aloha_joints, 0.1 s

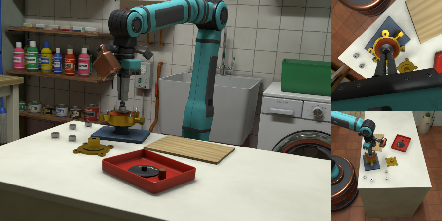R joints 1 -12 113 0 79 11, 529 -10 129, 0 0 -100, 22 98 0, 6. Camera 1495 763 351, -83 -52 -21, -54 84 6
[0.021, -0.211, 1.967, -0.002, 1.387, 0.200, 0.05]

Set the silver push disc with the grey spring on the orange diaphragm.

[0.020, -0.209, 1.980, -0.001, 1.371, 0.200, 0.00]
